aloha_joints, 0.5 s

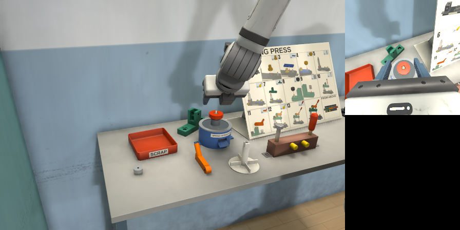R joints -22 26 132 -85 45 -30, 521 15 139, 46 -58 -67, -78 -62 -1, 59. Torso joints 336. Camera 229 680 408, 51 -76 -40, -83 -56 0
[-0.384, 0.458, 2.295, -1.492, 0.793, -0.522, 0.54, 0.336]

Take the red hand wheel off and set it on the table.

[-0.383, 0.488, 2.296, -1.521, 0.794, -0.481, 0.54, 0.336]
